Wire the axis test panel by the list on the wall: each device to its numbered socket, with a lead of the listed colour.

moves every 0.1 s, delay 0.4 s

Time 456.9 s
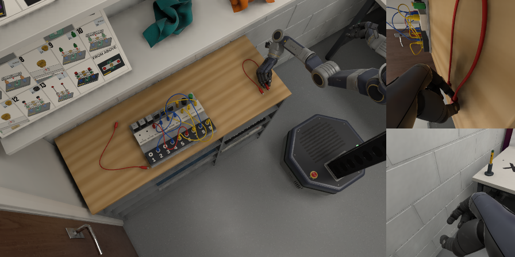C571 R682808475445573540557497582012t515528624i515566625m507544574r490540566l479539559e758817423 L593858431528566431592500538000t515464624i516440626m507456573r490460564l479461558e642799413

Lm500500497r500500497l500500498
L501494500
L500484503500502500500m500500497r500499497l500499498
L499473506499507501500t501485495i503517494m500500497l500499498
L499466508499513502500t501491497i502511496m500500497
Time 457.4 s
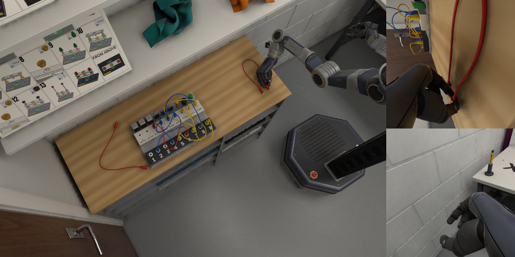C571 R682808475445573540557497582012t515528624i515566625m507544574r490540566l479539559e758817423 L593858431529566431592500538000t515463624i515440626m507456569r490460561l479460555e642799413

L500464508499517502500m500499498r500499499l500499499
L501466507499519503500t501489497i502512496m500499498
L501468506499519503500t501487496i502513496r499498499
L500470506499518503500t501485495i502515495
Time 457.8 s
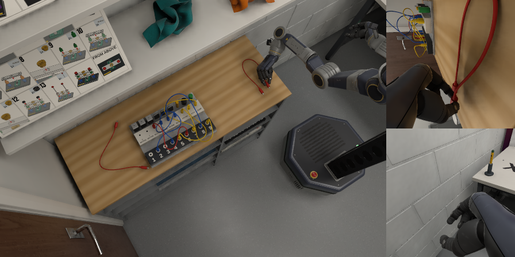C571 R682808475445573540557497582012t515528624i515566625m507544574r490540566l479539559e758817423 L592852433525566429594501534000t515463624i515440626m507456565r490459557l479459552e643801412

L500472506499518503500t502483494i503517494
L500473505499518503500t502485495i503515495
L500474503500518503500t501491497i501509497
L499474501500518503500
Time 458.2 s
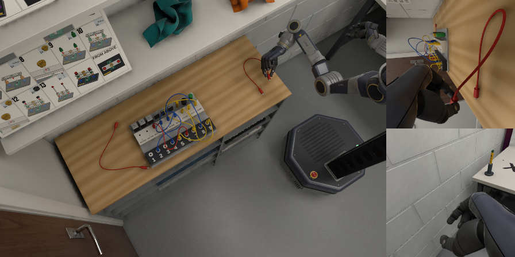C571 R682808475445573540557497582012t515528624i515566625m507544574r490540566l479539559e758817423 L591837436502566425600505507001t515464624i516440626m507455563r490458556l478458551e647806404

R490504496500497500500 L498475499500518503500m500500501
R473512491500493500500 L497475499501519503500
R462517489499489500500 L496476498501519503500
R461517489499484501500 L495476496501518503500
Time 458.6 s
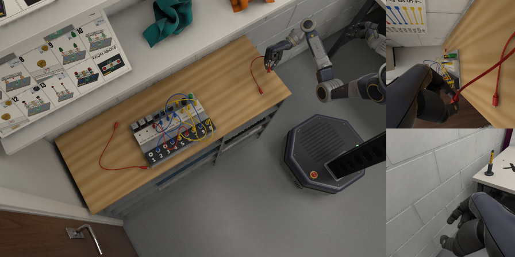C571 R682808475445573540557497582012t515528624i515566625m507544574r490540566l479539559e758817423 L590825439479565427598509480001t515463624i517441626m507455563r490457556l478458551e649810398

R463516489499481501500 L495476496501518503500
R467515490499480500500 L496476495501518503500t502490497
R469514491499480500500 L495476494501518503500t502491498
R470513492498481501500 L494476494502518503500t502489497i502511497
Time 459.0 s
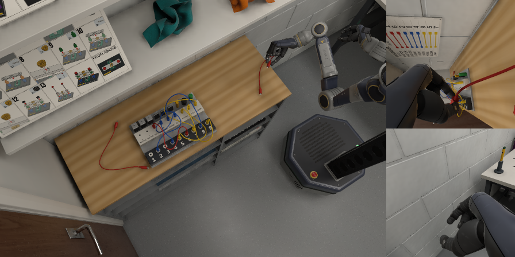C571 R671813472442574534549497587012t515528624i515566625m507544574r490540566l479539559e754817423 L588815439457565437588513454001t515464624i516440626m507455563r490457556l478458551e652813389

R470513492498481501500 L494476494502518503500t502487496i502512496
R471513493499480500500 L493476493502518502500t502486495i502514495
R471513493499480500500 L493475493502518502500t502484494i502516494m500500499
R471512493499480500500 L493473493503519502500t502483494i503517494
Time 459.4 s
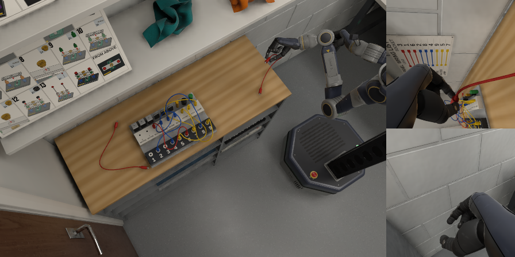C571 R656820467435574515522499598012t515528624i515566625m507544574r490540566l479539559e753817422 L584804438439563452571517432001t515464624i516440626m507455563r490457556l478458551e655815381

R471513492499480500500 L493472493503519502500t502482493i503518493
R470513492499481500500 L493471493503518502500
R469513492499481500500 L495469494503518502500
R467514491499480500500 L498466495503518502500
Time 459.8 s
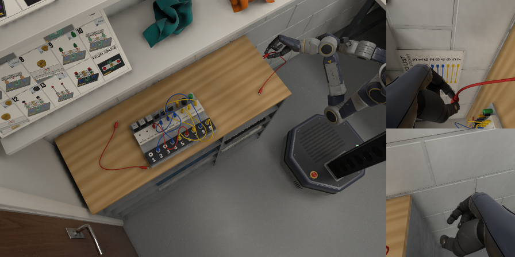C571 R642826463434574494493502600012t515528624i515566625m507544574r490540566l479539559e750817422 L581794436427562473549522416000t515463624i516441626m507455563r490457556l478458551e658816376

R466516489499480500500 L500466497502516501500
R464518486499481500500e468491504 L501469498502513501500
R467519482500484500500 L502475499501509500500
R472519478500489500500 L502481499t502488496i502513496
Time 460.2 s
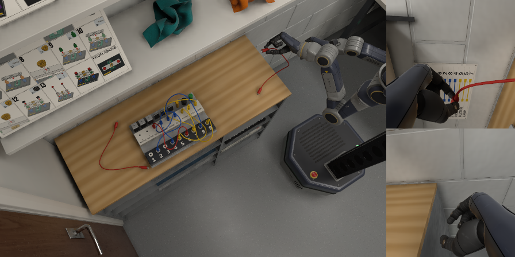C571 R629832459439575474465503593012t515528624i515566625m507544574r490540566l479539559e742816422 L577781434421561497524527407000t515463624i516441626m507455562r490457556l478458551e654816378

R483513483500494500500 L502488499t501492498i501509498
R494505492 L502495500m500500501
L502498500
hold
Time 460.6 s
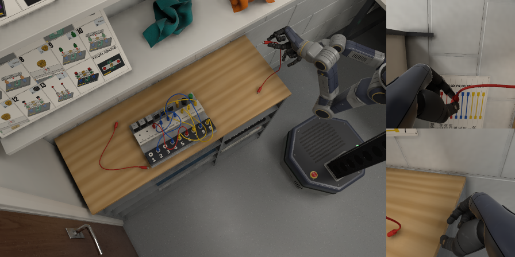C571 R613840452449575457440505580012t515528624i515566625m507544574r490540566l479539559e729812424 L577768434421559514505529404000t515463624i516441626m507455562r490457556l478458551e642812383

hold
hold
hold
hold
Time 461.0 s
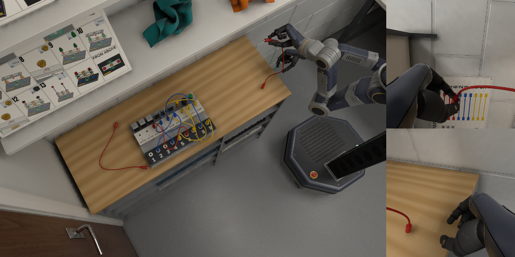C571 R609844448451575455436505577012t515528624i515566625m507544574r490540566l479539559e725811425 L577765434421560515504529404001t515464625i515440626m507455563r490457556l478458551e638810385

hold
hold
hold
hold
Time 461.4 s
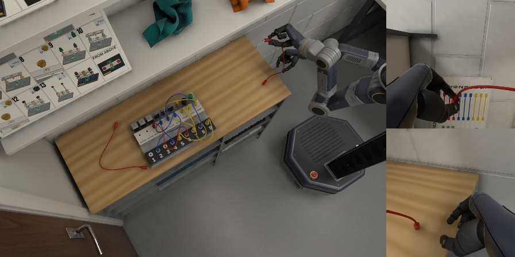C571 R609844448451575455436505577012t515528624i515566625m507544574r490540566l479539559e725811425 L577765434421560515505529404001t515464625i515440626m507455563r490457556l478458551e638810385

hold
hold
hold
hold
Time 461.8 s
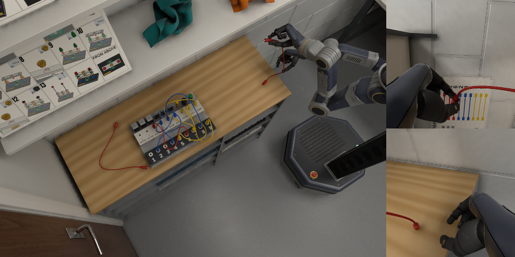C571 R609844448451575455436505577012t515528624i515566625m507544574r490540566l479539559e725811425 L577765434421560515505529404001t515464625i515440626m507455563r490457556l478458551e638810385

hold
hold
R499501499500499501500
R492508495500496506500
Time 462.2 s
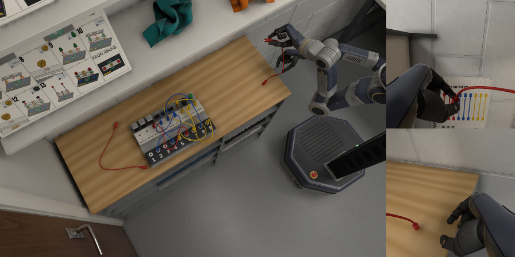C571 R609844448451575455436505577012t515528624i515566625m507544574r490540566l479539559e725811425 L577765434421560515505529404001t515464625i515440626m507455563r490457556l478458551e638810385

R484514492500492511500
R483515492499491512500
R485512493499492512500
R488510492499493512500e489494510
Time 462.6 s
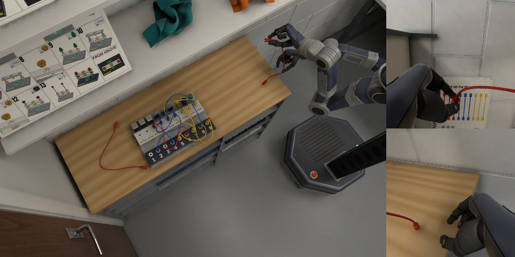C571 R608844447451574454436505577012t515528624i515566625m507544574r490540566l479539559e725811425 L577765434421560515505529404001t515464625i515440626m507455563r490457556l478458551e638810385

R488508491498494511500e485492506
R488507490498494510500
R488504489499495508500
R488501486499497506500
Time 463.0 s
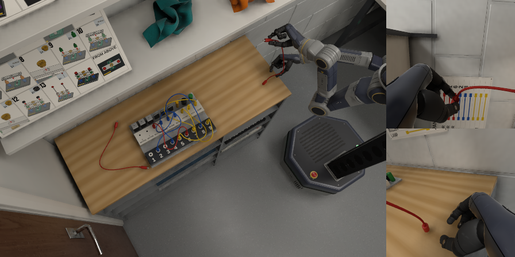C571 R601850444446566447427495568012t515528624i515566625m507544574r490540566l479539559e722809429 L577765434421560514505529404001t515464625i515440626m507455563r490457556l478458551e638810385

R490500485499498504500
R493499488
R496499493
R499499497
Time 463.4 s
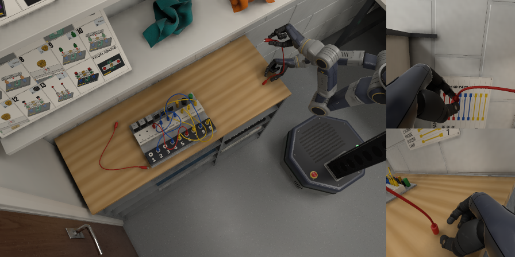C571 R595853439442556441423486562012t515528624i515566625m507544574r490540566l479539559e715805431 L577765434421560515505529404001t515464625i515440626m507455563r490457556l478458551e638810385

L502499500
hold
Rt500502500
Rt500505500i500496500
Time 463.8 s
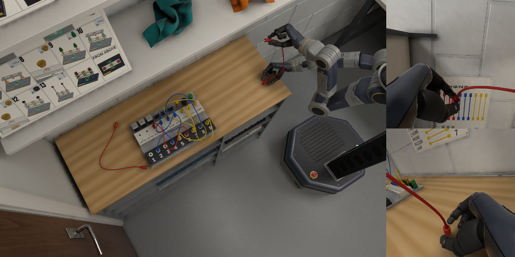C571 R591853434442554439422484560012t515528624i515566625m507544574r490540566l479539559e710801430 L577765434421560515505529404001t515464625i515440626m507455563r490457556l478458551e638810385

Rt500505500
Rt500505500i500496500
Rt500505500i500496500
Rt500505500i500496500
Rt500501500i500497500
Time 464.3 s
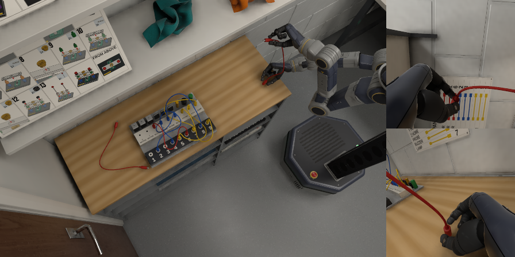C571 R591853434442554439422484560008t515531625i516564625m507544574r490540566l479539559e709801430 L577765434421560515505529404001t515464625i515440626m507455563r490457556l478458551e638810385

Rt501505498i501495498
Rt501512496i502489496m500500497r500500497l500500498
Rt502518493i503484494
Rm500500497r500500497l501500497
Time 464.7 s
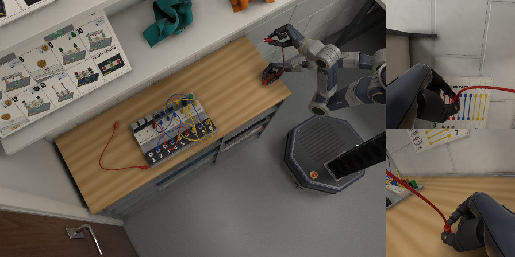C571 R591853434442554439422484560003t515535625i515561626m507544574r490540566l479539559e709801430 L577765434421560515505529404001t515464625i515440626m507455563r490457556l478458551e638810385

Rm500500497r500500497
Ri502484494m500500497r500500497l501500498
Rm500500497r500500497l500500498
hold
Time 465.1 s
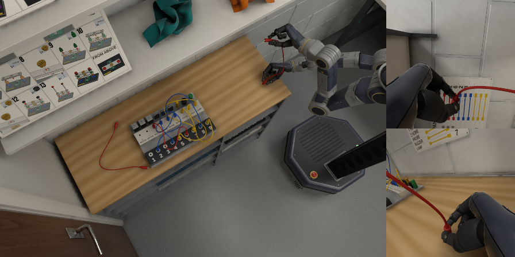C571 R591853434442554439422484560000t515536624i516560625m507544572r490540563l479539558e709801430 L577765434421560515505529404001t515464625i515440626m507455563r490457556l478458551e638810385

Rm500500497r500501497l500500498
L503511500500500498500
Rm500500497r500501498l500501498 L505527500500500494500
R502493499 L506534500500500488500
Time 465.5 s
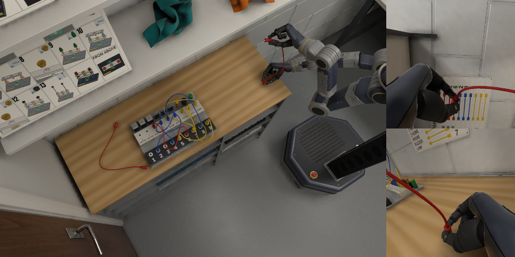C571 R591853434442554439422484560000t515536624i516560625m507544568r490540560l479540555e709801430 L577765434421560515505529404001t515464625i515440626m507455563r490457556l478458551e638810385

R502485500501500500500m500501497r499501498l500501498 L505533500501500484500
R502476501503501499500 L504531500501499483500
R503469501506501499500 L503529500500500482500
R508466505508502499500e520512507 L503526501500500482500
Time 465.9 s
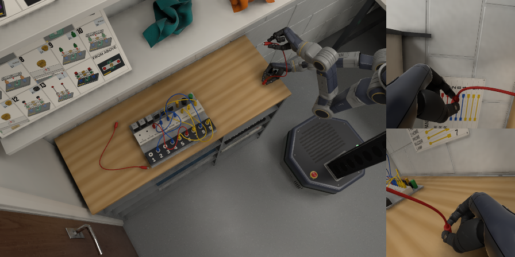C571 R591853434442554439422484560000t515536624i516560625m507544565r490541558l479540553e709801430 L578773434425565514506529404001t515464625i515440626m507455563r490457556l478458551e643812382

R513467511510503499500e520511504 L503523500501500483500
R517468516511503499500 L503522500501500483500
R519469519513504498500 L503522500501500483500
R519470520514504498500 L502523500501500482500
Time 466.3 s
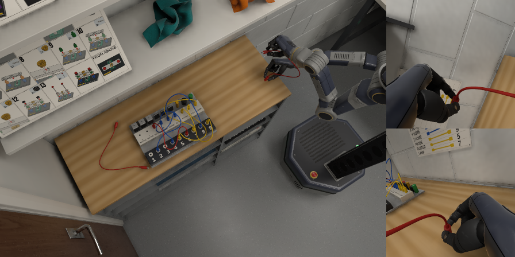C571 R592843435442559444422481560001t515536624i516560625m507545563r490542556l478541551e716805430 L580787434445582515514527405001t515464625i515440626m507455563r490457556l478458551e646814381

R518471519514504498500 L502523499501499482500
R515472518514504498500 L502523500502499482500
R512471516514504498500 L502523500502500482500
R508469514514504498500 L501523500502500483500
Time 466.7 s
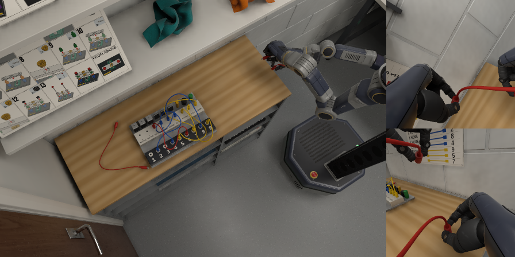C571 R599829443440569459425471560001t515536624i516560625m507545563r490542556l478541551e724810430 L581798435468593516521523405001t515464625i515440626m507455563r490457556l478458551e646813381

R504467512514504499500 L502523500502500483500
R498467508514504499500 L502523499502500482500
R493467504514504499500 L502524499502500482500
R488466501514504499500 L502525500502500483500
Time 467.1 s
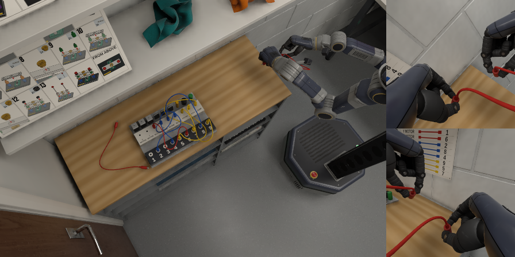C571 R605817451441577478428461557001t515536624i516560625m507545563r490542556l478541551e727811428 L582809435495598518527519406001t515464625i515440626m507455563r490457556l478458551e644813381

R483467499514504499500 L502525500503499483500
R480467496514504499500 L502526500503499482500
R478467495515504499500 L502528499503500482500
R478466495514504500500 L502529499503500483500
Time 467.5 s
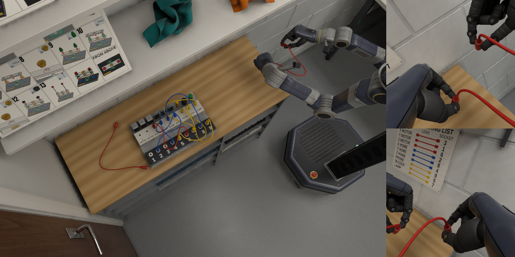C571 R603803456441581498431451553001t515536624i516560625m507545563r490542556l478541551e722809427 L584820435521595521532514406001t515464625i515440626m507455563r490457556l478458551e643813382

R480466495512503500500 L503531500503500483500t503490497i502510496
R485468496510502500500t501515495r500501500l500501500 L503533500503500484500t503488496i502512496
R492471498508502500500 L501535500503499485500t502487495i502513495
R498476498505502500500 L501532500503499488500t501485495i502514495
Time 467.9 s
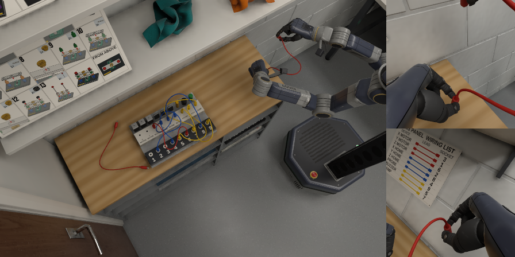C571 R593789455443580519433441545001t515536624i516560625m507545563r490542556l478541551e710802425 L585832435546585525535509407001t515464625i515440626m507455563r490457556l478458551e641812382

R501480498 L502525499502500494500t501484494i503516494m500500499
R502486499 L502516499500500498500t501482493i503517493
R502492500 L501507499
Lt501487496i502512496
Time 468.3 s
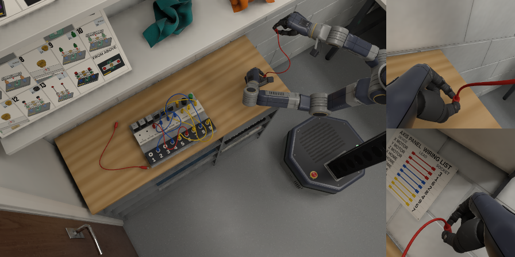C571 R587776454445577532434436539001t515536624i516559625m507545563r490542556l478542551e701794424 L586846435565570529537504407000t516463624i516441626m507455563r490457556l478458551e636810383

Lt500492498i501508498
hold
Lm500500501
hold
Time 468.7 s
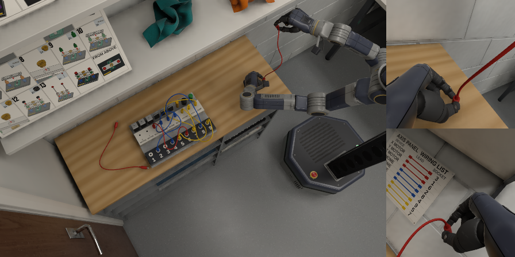C571 R587771454445576533434436539001t515536624i516559625m507545563r490543556l478542551e699792424 L586852435568567530537504407000t516463624i516442625m507455563r490457556l478458551e634809383

Lt500493498i501506498
R502497499 Lt500498499i500502499m500500499
R502496499 Lt500501500i500499500m500500499
R502496499 Lt500502500i500498500
Lt500503500i499497500
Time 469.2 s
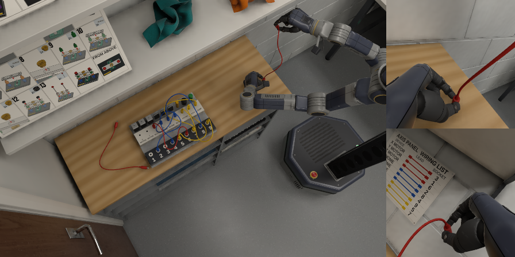C571 R587771454445576533434436539001t515536624i516559625m507545563r490543556l478542551e699792424 L586852435568567530537504407001t516464625i516441626m507455563r490457556l478458551e634809383

Lt500504500i499496500
Lt500507500i500495500m500501505r500502504l500501501
Lt500505500m500501504r500501504l501502505
Lm499501508r500502507l500501504
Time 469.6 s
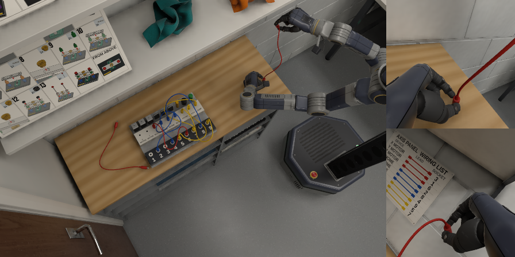C571 R587770454445577533434436539001t515536624i516559625m507545563r490543556l478542551e699791424 L586852435568567530537504407003t516465625i516439626m507455562r490457556l478458551e634809383

Lm499500504l500501503
Li500501500r500500503l500500502
Lm500500502r500500502
Lr500500502l501500502
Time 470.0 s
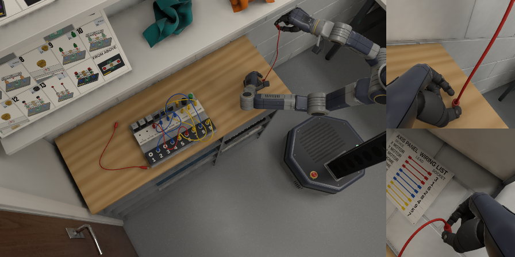C571 R587770454445576533434436539001t515536624i516559625m507545563r490543556l478542551e699791424 L586852435568567530537504407012t515472625i515434626m507456566r490459560l478460554e634809383

Lm500500502
Lm500500502r500500502l500500502
Lm500500502
Lm500500502l500500501
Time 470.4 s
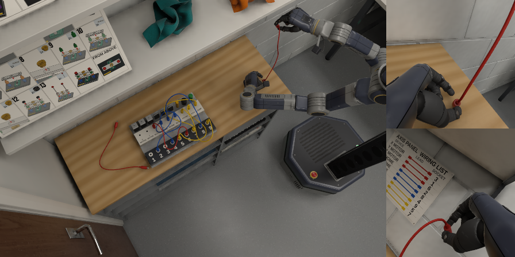C571 R587770454445576533434436539001t515536624i516559625m507545563r490543556l478542551e699791424 L586852435568567530537504407012t515472625i516434626m506457571r490459564l478460557e634809383

hold
hold
hold
hold
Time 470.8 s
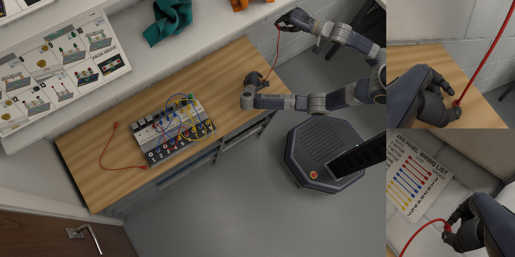C571 R587770454445576533434436539001t515536624i516559625m507545563r490543556l478542551e699791424 L586852435568567530537504407012t515472625i516434626m506457573r490460566l478460559e634809383

hold
L502499499505500501500
L503500498509499501500
L503501498511499501500
L503500498511499501500
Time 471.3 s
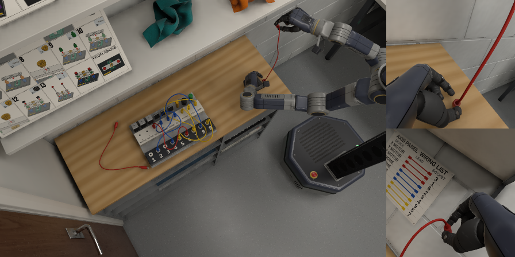C571 R587770454445576533434436539001t515536624i516559625m507545563r490543556l478542551e699791424 L586852435568567530537504407012t515472625i516435626m506457574r490460566l478460559e634809383

L503499498511499501500
L504500497511499501500
L504501497511499501500
L504501498510499501500
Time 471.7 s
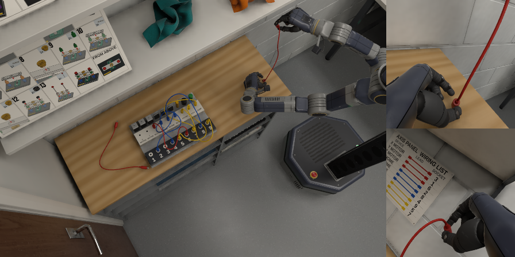C571 R587770454445576533434436539001t515536624i516559625m507545563r490543556l478542551e699791424 L587853435567564538538514409012t515472625i516435626m506457574r490460566l478460559e634809382

hold
L501499499502500500500
hold
L501498500
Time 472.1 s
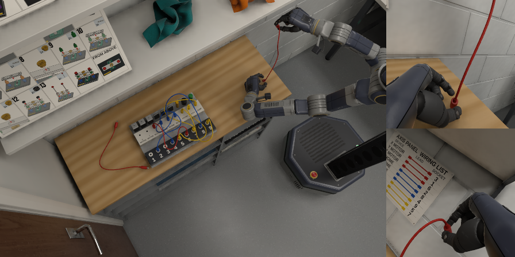C571 R587770454445576533434436539001t515536624i516559625m507545563r490543556l478542551e699791424 L588853434565558549539530413012t515472625i516435626m506457574r490460566l478460559e634809381

hold
Lt500495500i500506500
Lt499494500i500507500
Lt499494500i500507500
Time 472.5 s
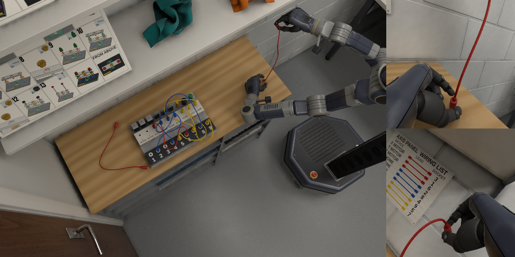C571 R587770454445576533434436539001t515536624i516559625m507545563r490543556l478542551e699791424 L588853434565555552539534415012t515472625i516435626m506457574r490460566l478460559e634809381

Lt500494500i501507500
Lt500498499i500504499
Lt501492497i502510496m500500499r500500499
Lt502485495i503515494m500500497r500500497l501500498
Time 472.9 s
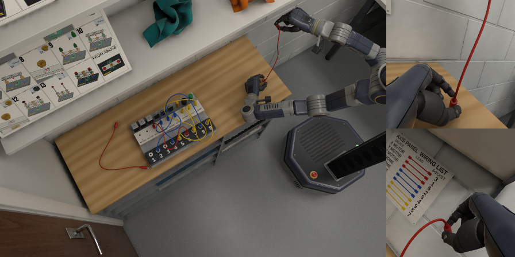C571 R587770454445576533434436539001t515536624i516559625m507545563r490543556l478542551e699791424 L588853434565555552539534415006t515469625i516439626m506457574r490460566l478460559e634809381

Lt502481493i503517493
Lm500500497r500500497l501499497
Li502517493m500500497r500500497
Lt502483494m500500497l501500498
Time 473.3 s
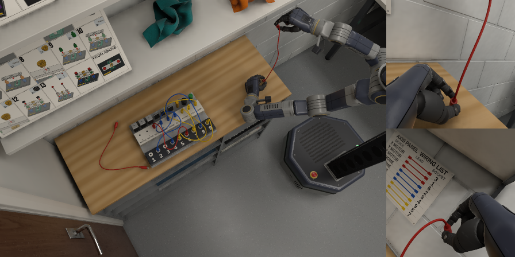C571 R587770454445576533434436539001t515536624i516559625m507545563r490543556l478542551e699791424 L588853434565555552539534415003t515467625i516442626m506457574r490460566l478460559e634809381

Lm500500497r500500497l500500498
hold
Lt502487496i502513495m500500498
Lt501495499i501504499m500500501r500500501
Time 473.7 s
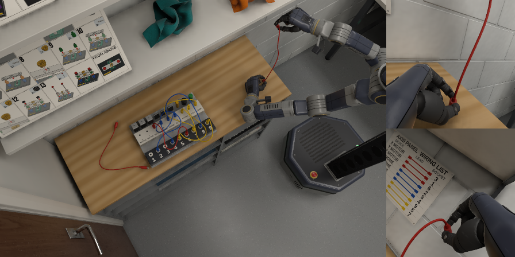C571 R587770454445576533434436539001t515536624i516559625m507545563r490543556l478542551e699791424 L588853434565555552539534415001t515466624i516443625m506456569r490460562l479460556e634809381

Lt500501500i500499500l501500501
Lt500502500i500498500
Lt500503500i499497500
Lt500504500i499496500
Lt500505500i499494500m500500502r500500502l500500502
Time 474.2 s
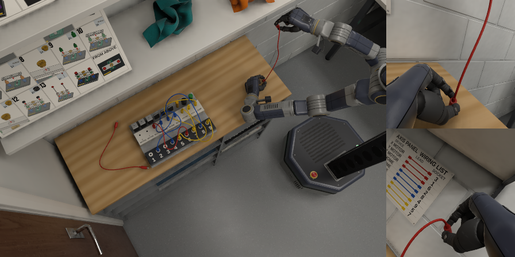C571 R587770454445576533434436539001t515536624i516559625m507545563r490543556l478542551e699791424 L588853434565555552539534415002t515466624i516442626m507456567r490460560l478460554e634809381

Lt500503500
Lm500500502r500500502
Rt503516495 Lm500500502r500500502l500500502
Lm500500502r500500502
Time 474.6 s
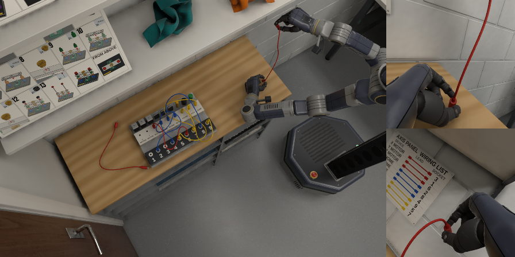C571 R587770454445576533434436539001t515536624i516559625m507545563r490543556l478542551e699791424 L588853434565555552539534415008t515470624i515439626m507456568r490460561l479460555e634809381

Lm500500502r500500502
Lm500500502l500501501
Lr500500501
hold
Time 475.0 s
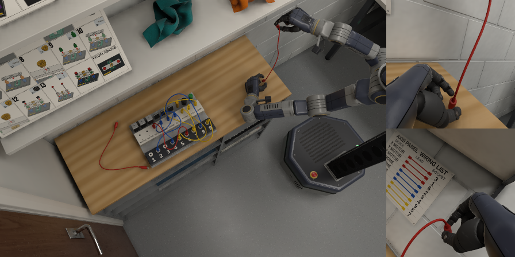C571 R587770454445576533434436539001t515536624i516559625m507545563r490543556l478542551e699791424 L588853434565555552539534415012t515472624i515435626m507456571r490460564l479460558e634809381

Ll501500501
Lm499500501
hold
L501500499
